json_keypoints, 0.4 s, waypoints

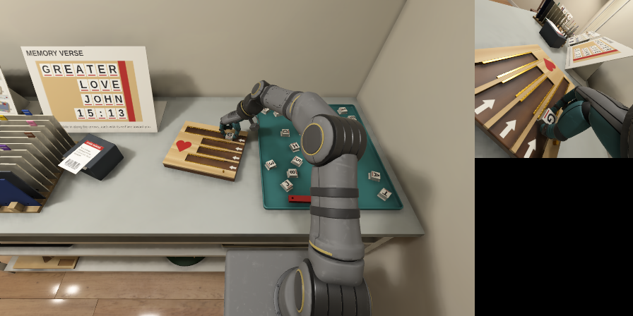R 572 185 40, 0 0 -100, 25 97 0, 14, tips 13 22 105, 12 59 106, 6 38 52. Base. Head 0 53. Camera 15 159 633, 61 0 -80, 0 -100 0
{"arm": {"points": [572.2, 184.5, 159.9, 567.8, 168.1, 39.8, 576.2, 201.5, 39.9], "thumb": [13.1, 21.7, 104.7], "index": [12.4, 59.5, 105.7], "middle": [5.6, 37.9, 52.4]}, "base": [0.0, 0.0, 0.000], "head": [-0.001, 0.919]}

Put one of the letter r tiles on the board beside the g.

{"arm": {"points": [588.1, 159.8, 195.5, 581.3, 134.3, 75.5, 601.2, 183.3, 75.6], "thumb": [13.0, 7.9, 104.7], "index": [12.4, 70.9, 105.7], "middle": [5.6, 35.9, 58.4]}}
